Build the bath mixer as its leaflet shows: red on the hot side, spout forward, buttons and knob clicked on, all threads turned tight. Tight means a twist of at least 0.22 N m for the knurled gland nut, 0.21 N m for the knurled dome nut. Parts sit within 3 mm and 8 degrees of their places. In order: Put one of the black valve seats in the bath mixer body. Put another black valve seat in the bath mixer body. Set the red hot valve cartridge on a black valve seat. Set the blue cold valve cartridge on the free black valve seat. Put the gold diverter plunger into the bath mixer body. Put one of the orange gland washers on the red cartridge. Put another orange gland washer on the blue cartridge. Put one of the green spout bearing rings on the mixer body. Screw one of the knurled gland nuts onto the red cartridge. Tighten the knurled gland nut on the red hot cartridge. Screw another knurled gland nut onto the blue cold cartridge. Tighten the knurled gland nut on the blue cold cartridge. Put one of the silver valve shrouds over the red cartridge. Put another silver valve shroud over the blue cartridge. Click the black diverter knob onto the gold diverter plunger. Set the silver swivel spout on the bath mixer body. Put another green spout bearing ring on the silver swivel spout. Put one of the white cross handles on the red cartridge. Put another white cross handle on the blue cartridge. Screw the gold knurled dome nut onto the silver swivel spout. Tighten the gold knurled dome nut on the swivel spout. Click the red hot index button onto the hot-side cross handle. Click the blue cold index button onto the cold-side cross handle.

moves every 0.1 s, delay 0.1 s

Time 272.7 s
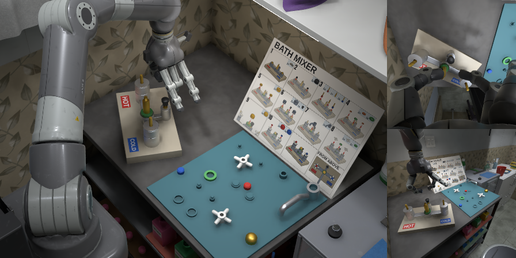C545 R478792594500600500560500420031t500472658i530624657m500526661r470623658e433681516

hold
Rt500498502i500499501m500503502r500500499
Rt500486512i500491507m500516512r500492506
Rt500463520i500479515m500540519r500483512
Rt500448516i500472518m500549515r500477514
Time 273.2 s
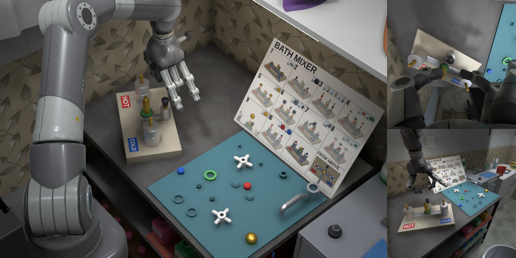C545 R478792594500600500560500420049t500464666i530619662m500536669r470615665e433681517

Rt500454506i500476513m500541505r500484508
Rt500473499i500485507
Rt500484497m500514498
Rt500492498r500497500
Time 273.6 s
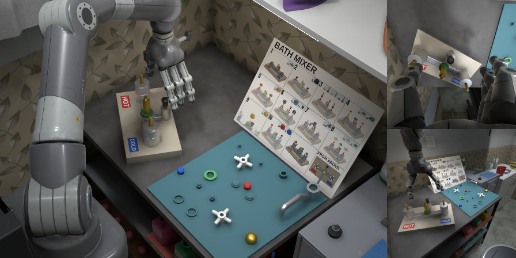C545 R478792594500600500560500420145t500415678i530593677m500583680r470593678e433681517

Rm500504499r500497501
R503498497t500507499i500491500m500491499r500489501
R508496491t500511500i500487501m500488500r500487501
R519496481t500510499i500488500m500490499r500489500
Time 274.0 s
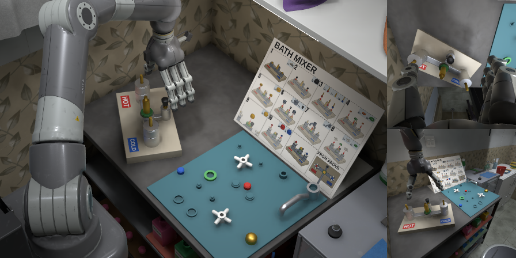C545 R479791594500600500560500420153t500410677i530588678m500587679r470588678e433681516

R532499469t500508499i500489499m500489499r500490499
R540502460t500507499i500489499m500489499r500490499
R544505456t500507500i500489500m500488500r500489500
R546506455t500507500i500487500m500487500r500488500
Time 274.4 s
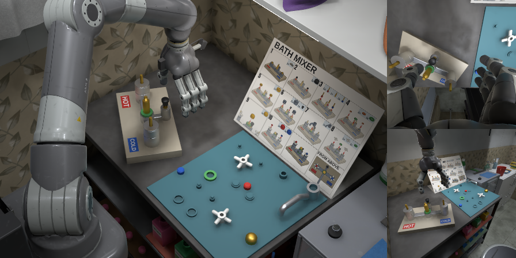C545 R491791581500600500560500420126t500422676i530571678m500571678r470572678e439675512

R546507454t500508500i500487500m500487500r500488500e522492491
R546507454t500509500i500488500m500487500r500488500
R546508455500499500500t500509499i500488500m500487500r500488500
R546508454t500510499i500488500m500487500r500488500
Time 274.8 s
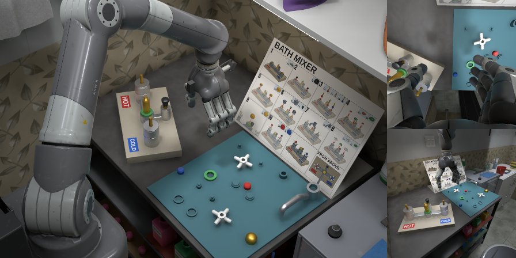C545 R514795558500600501561501420098t500432676i530554678m500553678r470556678e453670506

R545509454t500510500i500488500m500488500r500488500
R545509455t500511500i500488500m500488500r500488500
R546510455t500511500i500488500m500488500r500488500
R546510454500499499500t500511500i500488500m500488500r500488500
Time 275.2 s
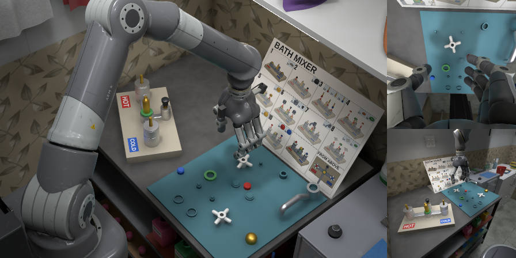C545 R532798540499600501561501421075t500442676i530541678m500540678r470543678e463670502

R546511454t500512500i500488500m500489500r500488500
R544511456t500512500i500495500m500495500r500494500
R542511458t500512500i500495500m500496500r500495500
R537510463t500512500r500496500
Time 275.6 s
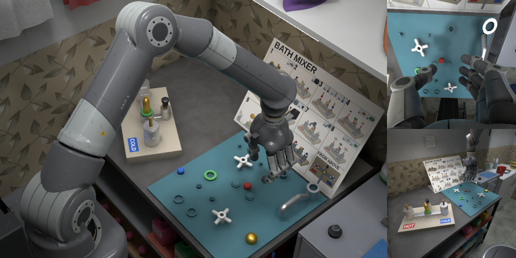C545 R552803520500600501562501422049t500455676i530528678m500527678r470530678e478673496

R530509470t500512500i500498500
R521508478t500501500i500499500r500499500
R513506487t500506498i500496499m500496499r500495499
R507504494t500502500i500500501m500501500r500499500
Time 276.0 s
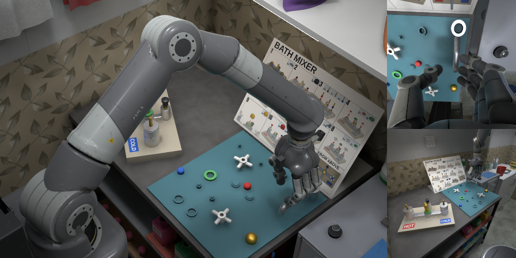C545 R566807506500600501562501421035t500467676i530526678m500526678r470526678e489677491

Rt500508498i500497499m500497499r500497499
R500500500500499500500t500501501i500502501m500502501r500502501
Rt500502500i500499499m500499500r500499500
Rt500508498i500496499m500496499r500496499
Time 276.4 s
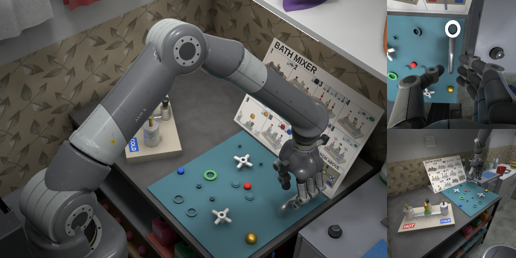C545 R567809505500600501562501422029t500471675i530524678m500524677r470524678e491678491

Rt500501500i500500499m500499500r500500499
Ri500503501m500502501r500503501
Rt500497502
Ri500502501r500502501
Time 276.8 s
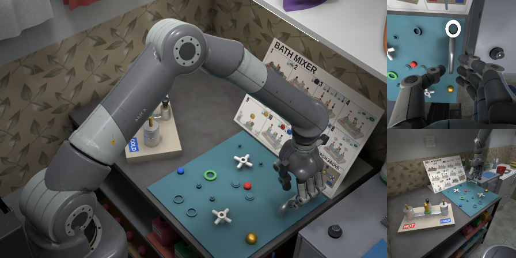C545 R567808505500600501563501422026t500474675i530524677m500523678r470524677e491678491

hold
hold
R500504500
R500509500
R500514500
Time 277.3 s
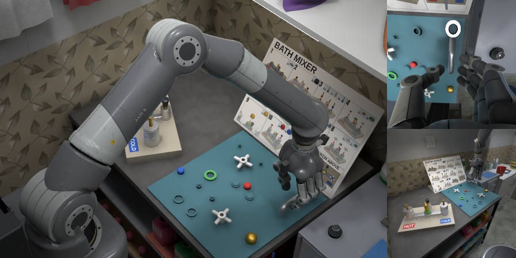C545 R567810505500600501563501422030t500472676i530525678m500525678r470525678e492679491

R500518500
R500519500
R500516500500501499500
R499512500
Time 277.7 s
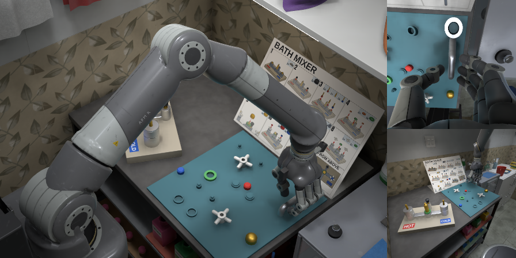C545 R567816505499600501563501422030t500472676i530525678m500525678r470525678e494683492

R499507500500500500500
R500503500
hold
hold
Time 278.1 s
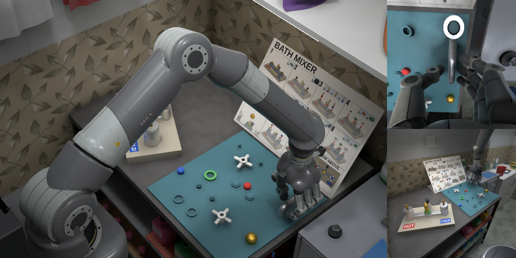C545 R567820505500600500562500422030t500472676i530525678m500525678r470525678e495685493

hold
Rt500506500i500495500m500494500r500494500
hold
Rt500506500i500495500m500494500r500494500
Rt500506500i500495500m500494500r500494500
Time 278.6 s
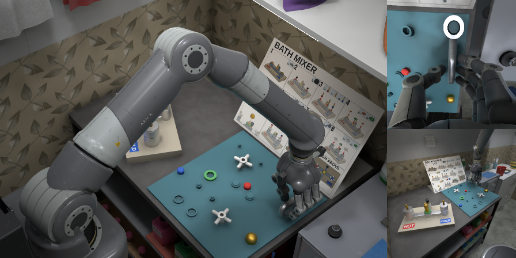C545 R567820505500600500562500422019t500477676i530521678m500520678r470520678e495685493

Rt500506500i500495500m500494500r500494500
Rt500506500i500495500m500494500r500494500
Rt500500499i500498499m500499499r500499499
Rt500513495i500494498m500493497r500493497
Rt500524488i500489495m500487494r500487494
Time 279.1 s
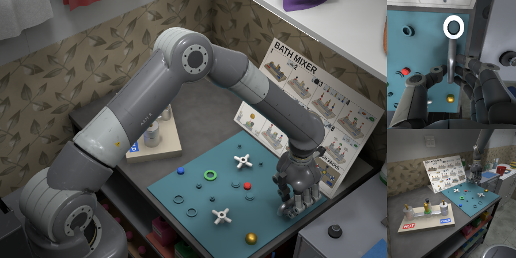C545 R567820505500600500562500422014t500479677i530517678m500516679r470517679e495685493

Rt500532483i500484493m500483493r500483493
R500496500t500531484
R500490499t500530485m500483493
R500484499
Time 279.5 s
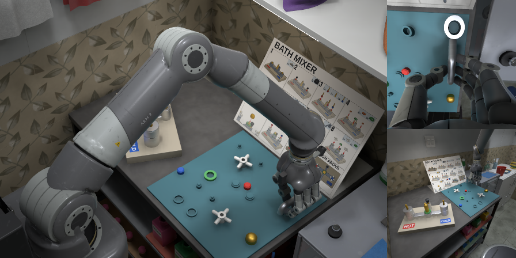C545 R567819505500600500562500422011t500482675i530517678m500515678r470516678e494684493

R500480500t500529485
R497478502
R493479505
R482479512500501500500
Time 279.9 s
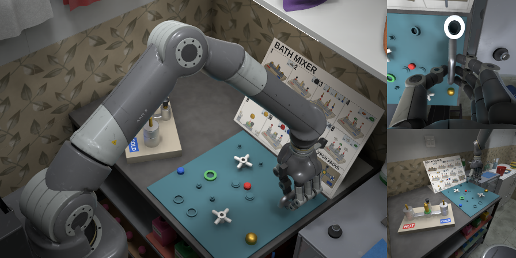C545 R566811505500600500562500422011t500482675i530517678m500516678r470516678e492680492

R467480521500502500500
R456482530500503500500
R450484533500504500500
R448486534499506500500
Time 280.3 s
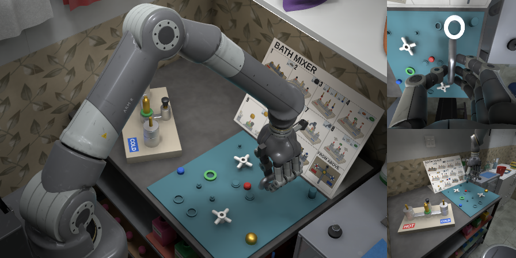C545 R551803516500600501559501419011t500482675i530517678m500516678r470516678e480672494

R448487534499507500500
R447489535500506500500
R447490535500506501500
R447490534500507501500
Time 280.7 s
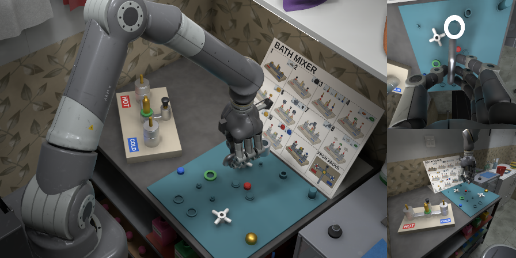C545 R528798531500600500551500414011t500482675i530517678m500516678r470516678e462665498

R447490535500507500500e459496507
R446492535500506500500
R446492535500506500500
R448492534500506500500
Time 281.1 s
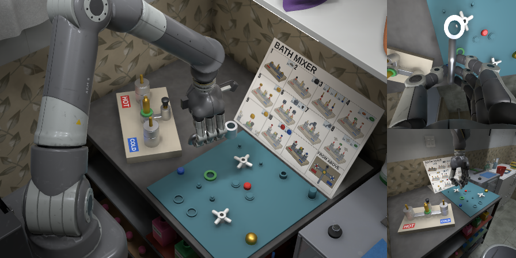C545 R501793549500600500540500409011t500482675i530517678m500516678r470516678e440662501

R448492534500506501500
R447493535500507501500
R447494535500507500500
R447494534500506500500
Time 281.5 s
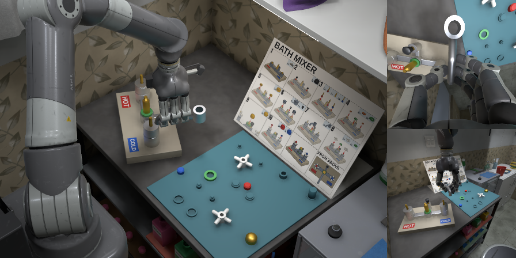C545 R480791562500600500532500405011t500482675i530517678m500516678r470516678e429663503

R447494535500506500500
R448495534500506500500
R450496532501506500500
R456497528501505500500
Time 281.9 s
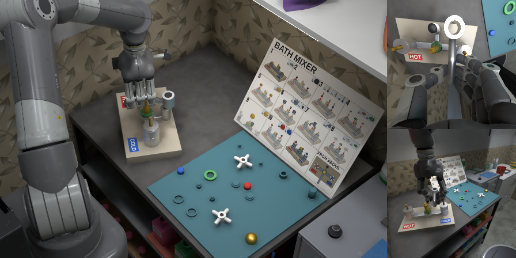C545 R457789578500600499522499403011t500482675i530517678m500516678r470516678e415668505

R465498523
R475499517
R484501510t500528486i500483493m500482493
R492501505
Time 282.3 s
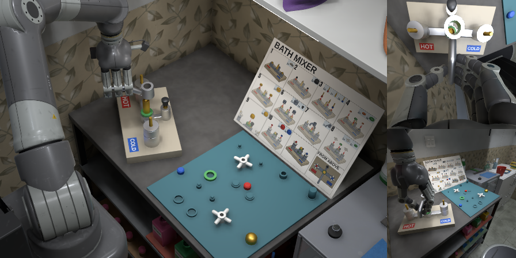C545 R442789588500600500519500402011t500482675i530517678m500516678r470516678e407674507

hold
R500499500
R500499500500501500500
R500499499
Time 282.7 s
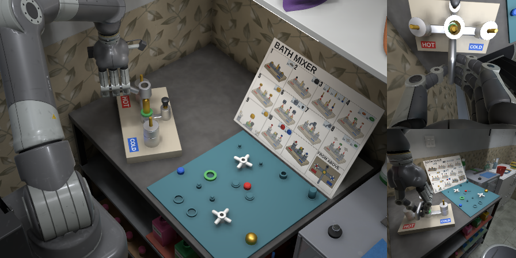C545 R441789588500600500519500402011t500482675i530517678m500515678r470516678e407674508

hold
hold
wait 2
R500499500500499500500
R501500498499497501500
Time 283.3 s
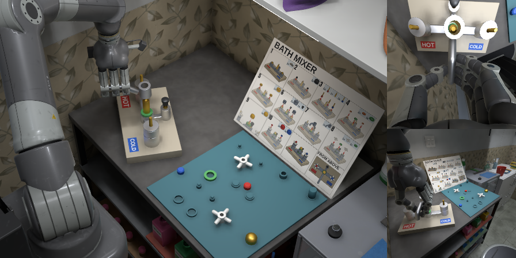C545 R441789588500600500518500402011t500482675i530517678m500515678r470516678e407674507

R502501496498495501500
R503501496497493501500
R502501496496492502500
R502501496496493502500
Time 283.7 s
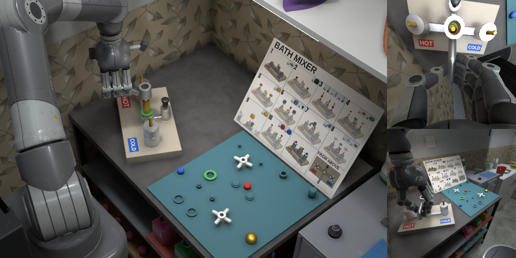C545 R442790587498600496527497404011t500482675i530517678m500515678r470516678e410675509

R503503497498496501500
R501504499
R500504499
R500504499
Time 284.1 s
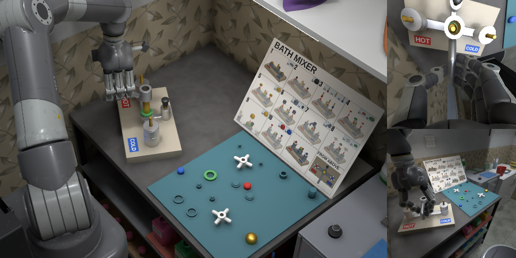C545 R443791586497600493532494405011t500482675i530517678m500515678r470516678e411676510

R500504500
R500504500
R500505500
R501505499
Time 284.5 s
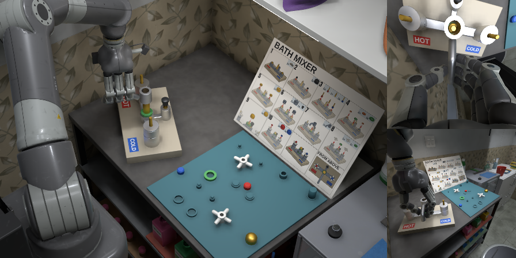C545 R443793586497600493532495405011t500482675i530517678m500515678r470516678e411677511

hold
R500500500
hold
hold
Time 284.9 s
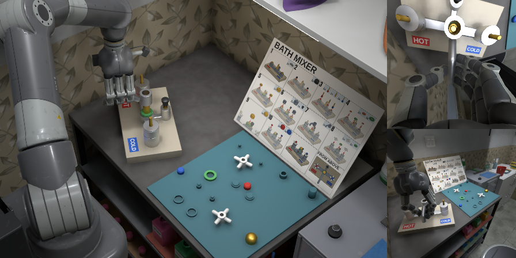C545 R443795586497600493532495405011t500482675i530517678m500515678r470516678e411678511

hold
R500504499
R500511499
R500517500
R500518500
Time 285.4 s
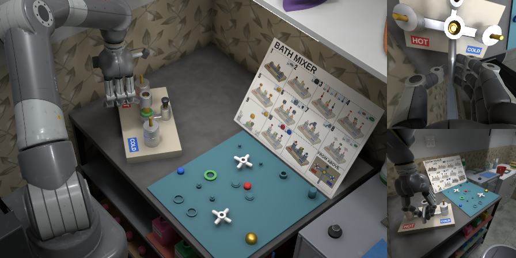C545 R443798585497600493532495405011t500482675i530517678m500515678r470516678e411679512

R500515500
R500509500
hold
R501500499
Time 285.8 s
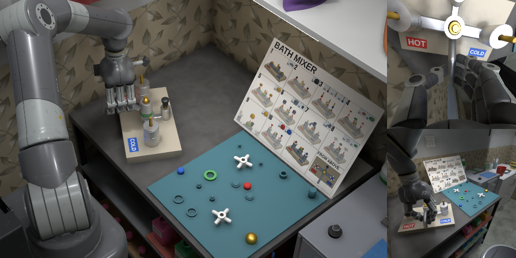C545 R443805586497600493532494405011t500482675i530517678m500515678r470516678e411682514

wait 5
R501499500
hold
hold
R501500500t500514494i500491496m500490496r500491497
Rt500500501i500499500m500499500r500499500
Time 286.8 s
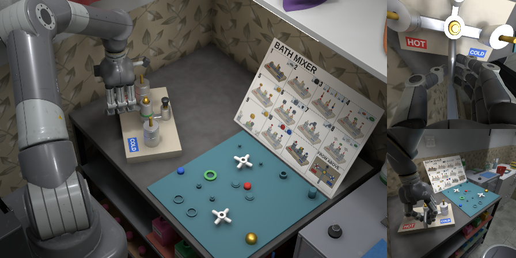C545 R443805586497600493532495405011t500482675i530517678m500516678r470516678e411682514

Rt500499500i500501500m500501500r500501500
Rt500498500i500503500m500503500r500503500
Rt500497499i500504500m500504500r500504500
Rt500493499i500507499m500509499r500508499
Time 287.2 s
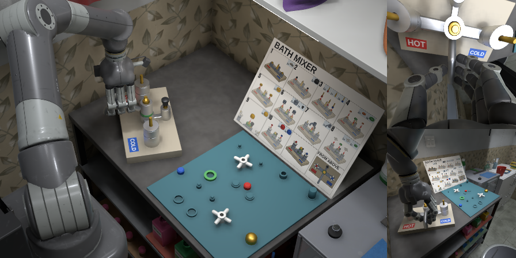C545 R443805586497600493532495405017t500479676i530519678m500518679r470518678e411682514

Rt500493500i500506500
Rt500496500m500505500r500505500
hold
hold
R500496499
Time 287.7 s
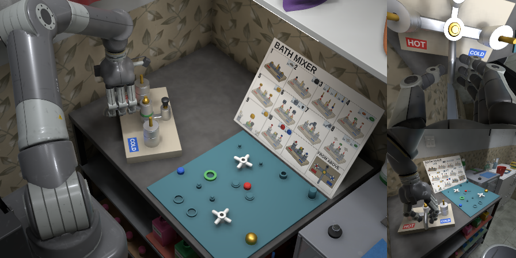C545 R443805586497600493532495405030t500473676i530525678m500526678r470526678e411682514

R500489499
R500480500
R500473500
R500474500
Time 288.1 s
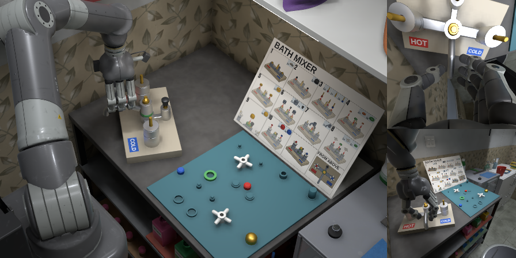C545 R443798586497600494532495405030t500473675i530525678m500526678r470526678e411680513

R500483499
R500491500
hold
hold
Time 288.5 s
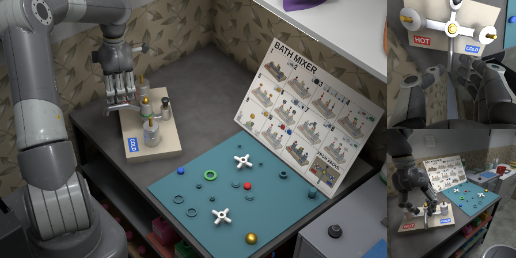C545 R443792586497600493532495405030t500473675i530525678m500526678r470526678e411676510

hold
Rt500496502i500505502m500503501r500505502
Rt500481506i500523504m500518505r500523504
Rt500458506i500563499m500541505r500563499
Rt500445500i500576488m500552500r500576488
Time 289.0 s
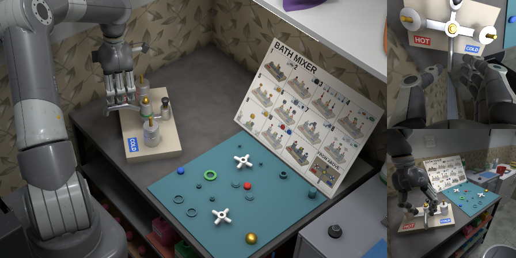C545 R443792586497600493532495405052t500462680i530541682m500538682r470541682e411676510

Rt500455496i500565480m500545495r500564479
Rt500474495i500539479m500526494r500539479
Rt500484494i500520485
Rt500491496r500510492
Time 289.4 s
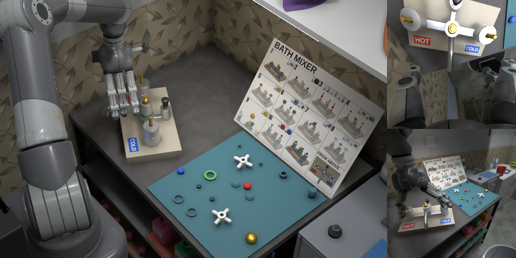C545 R443792586497600493532495405153t500412678i530618663m500589679r470621661e411676510

Rt500495498
R503497498501499500500t500506500m500492500
R507493494503499499500t500512500m500488500
R516493488504493498500t500511499m500489499
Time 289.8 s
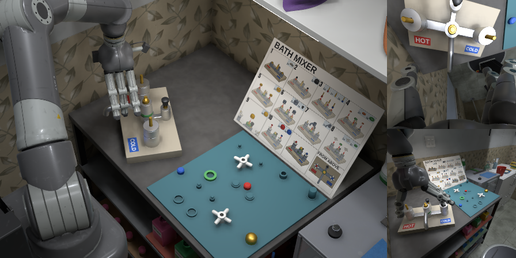C545 R444790585497600495533496406144t500415677i530620661m500582679r470625657e412673508

R528498480505483498500t500509499m500490499
R535503476504475499500t500507500m500489500
R533506477502470499500t500507500m500488500
R529508480500468499500t500507500m500488500
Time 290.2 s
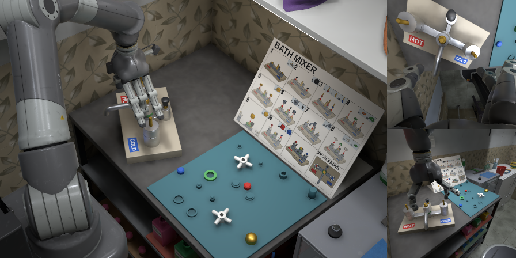C545 R456791576500600501559501419124t500424676i530620661m500570678r470625657e417667504

R527509482499467500500t500507500m500488500
R528510482500466500500t500508500m500488500
R528510481500467500500t500508499m500488500
R527511481500467500500t500509500m500488498
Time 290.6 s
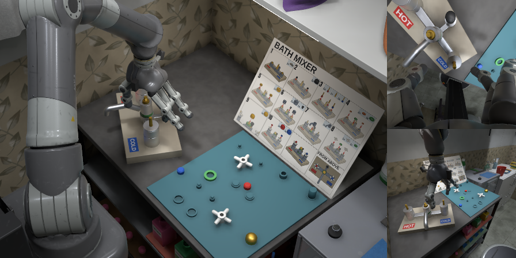C545 R468795568500600500592500460100t500432676i530620661m500555678r470625657e429663502

R526511482500467500500t500509500m500488492
R527511482500467500500t500510500m500488487
R527512481500467500500t500510500m500489485
R527512482500467500500t500510500m500496493
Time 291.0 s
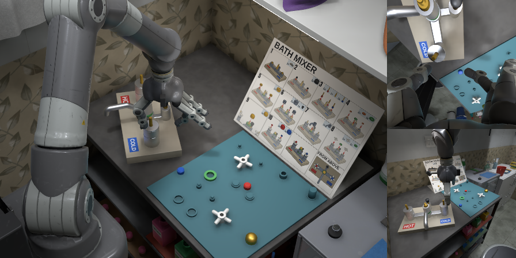C545 R480800560500600500599500511073t500442676i530620661m500538667r470625657e442661500

R527513482500467500500t500510496m500498495
R527513482500467500500t500511490
R526513482500467500500t500512485
R526513482500467500500t500512489m500497499
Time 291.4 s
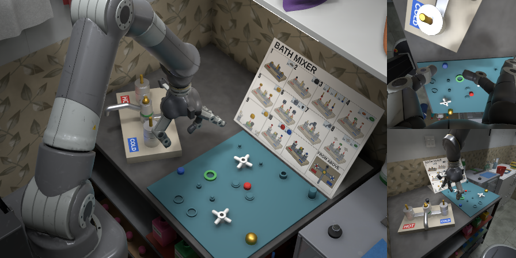C545 R492806552500600500581500559055t500456670i530620661m500534660r470625657e455662498

R526514482500467500500t500512498i500502498m500487496r500496503
R526514483500468500500t500499499i500505496m500501500r500500499
R524513483500469500500t500498496m500504501r500501499
R523513484501473500500t500497495
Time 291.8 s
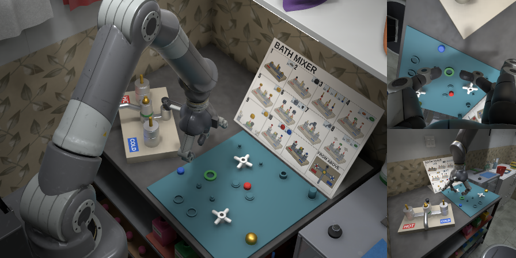C545 R503812544500600500541500591041t500465662i530620661m500529659r470623658e468665495

R522513485501479500500i500504496
R518512488500487499500
R512510492500494499500
R506506496500498500500i500504496
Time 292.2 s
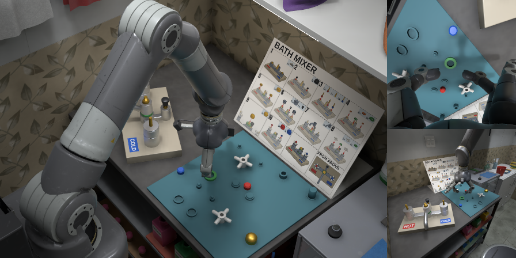C545 R512818538500600500514500599047t500464658i530622660m500534660r470625657e480668491

Ri500503497
hold
hold
hold
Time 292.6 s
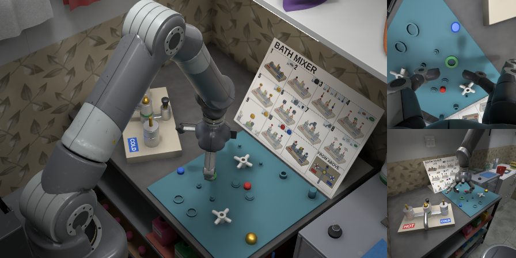C545 R513819538500600500513500599047t500463658i530621660m500534660r470625657e480669491

Ri500503497
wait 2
Ri500503497
R500501500
R500505500i500503497
R499509500i500503497
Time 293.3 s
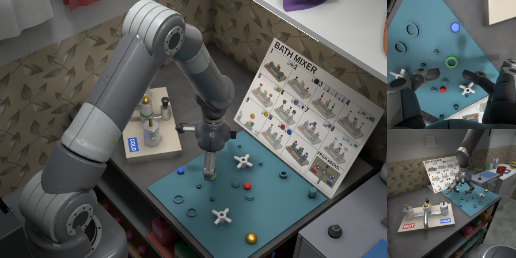C545 R513819538500600500514500599047t500463658i530619662m500534660r470625657e480669491

R499515501i500506494
R499519501
R500520501
R500517500
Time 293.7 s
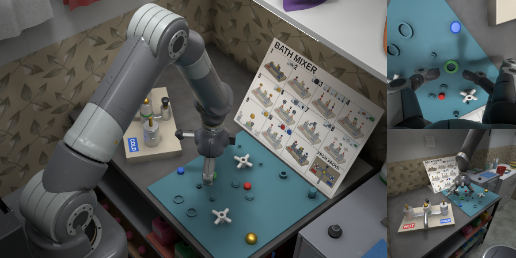C545 R513826538500600500513500599047t500463658i530619662m500534660r470625657e482673494

R500512500
R500507500
R500503500
hold
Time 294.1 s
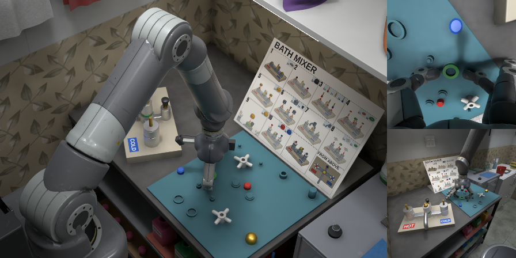C545 R513831538500600500514500599047t500463658i530619662m500534660r470625657e484677496

hold
Rt500503500m500496500
Rt500504500m500495500
Rm500495500
Rt500506500m500495500
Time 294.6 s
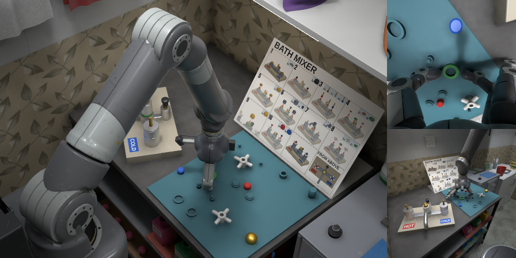C545 R513831538500600500514500599040t500466658i530619662m500529660r470625657e484677496

Rt500506500m500495500
Rm500495500
Rt500504500m500495500
Rt500499500m500495500
